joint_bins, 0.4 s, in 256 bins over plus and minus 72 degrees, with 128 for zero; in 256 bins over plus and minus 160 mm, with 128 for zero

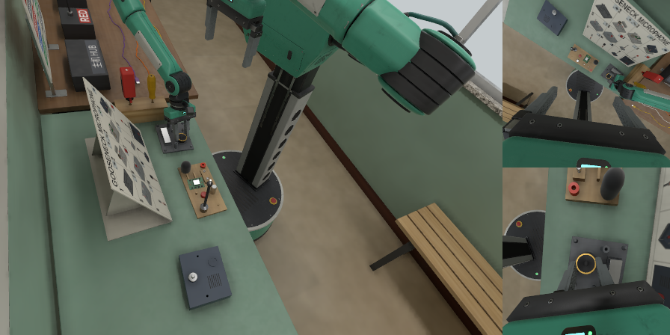R joints 62 44 -121 117 -147 44 15, 352 -142 36, 9 28 -95, 99 -12 6, 36. L joints 108 28 -83 118 112 -96 92, 421 53 536, 0 0 -100, 0 -100 0, 110. Torso joints 784. Base. Camera 901 433 866, -60 -27 -76, -64 73 25

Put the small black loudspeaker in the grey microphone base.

126 133 130 124 136 112 117 61 128 128 128 128 128 128 128 255 128 128 128 128
